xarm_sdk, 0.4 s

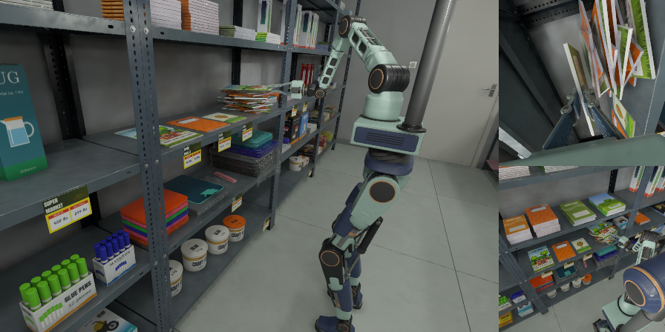R 644 -287 1090, 97 23 -3, -3 -2 -100, 7. Base. Camera -38 1193 1263, 44 -82 -38, -87 -49 5
arm.set_servo_cartesian([643.8, -286.8, 1090.0, -91.8, -0.5, -76.8])
arm.set_gripper_position(43)
base.move(0.0, 0.0, 0.0)

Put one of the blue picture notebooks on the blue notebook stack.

arm.set_servo_cartesian([635.7, -185.1, 1104.0, -96.1, -0.2, -77.5])
arm.set_gripper_position(0)
base.move(0.1, -0.2, 0.0)
